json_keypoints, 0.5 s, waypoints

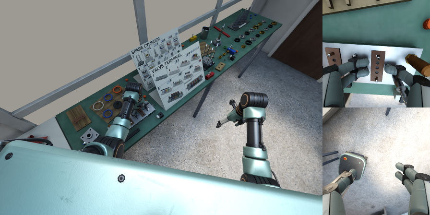R 459 -301 123, 0 0 -100, 35 -94 0, 88, tips 0 -53 146, 12 52 147, -12 52 147. L 502 218 29, -2 1 -100, 78 -63 -2, 29, tips 0 25 129, 12 -22 131, -12 -21 131. Base. Camera 120 11 788, 50 8 -86, 17 -99 0
{"right": {"points": [458.6, -301.1, 242.7, 439.4, -250.6, 122.7, 477.6, -351.6, 122.7], "thumb": [0.0, -53.4, 145.8], "index": [11.5, 51.6, 146.7], "middle": [-11.5, 51.7, 146.9]}, "left": {"points": [504.4, 216.7, 149.2, 521.3, 202.3, 28.7, 482.9, 233.3, 29.7], "thumb": [0.0, 24.9, 129.4], "index": [11.5, -21.7, 130.7], "middle": [-11.5, -21.4, 130.6]}, "base": [0.0, 0.0, 0.000]}

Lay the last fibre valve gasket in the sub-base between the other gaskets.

{"right": {"points": [458.7, -301.3, 242.6, 439.4, -250.7, 122.6, 477.7, -351.9, 122.6], "thumb": [0.0, -53.6, 145.7], "index": [11.5, 51.4, 146.6], "middle": [-11.5, 51.5, 146.8]}, "left": {"points": [501.9, 225.6, 167.2, 519.4, 209.3, 46.7, 479.6, 244.4, 47.9], "thumb": [0.0, 25.7, 129.3], "index": [11.5, -25.5, 130.7], "middle": [-11.5, -25.5, 130.7]}, "base": [0.3, 0.0, 0.000]}
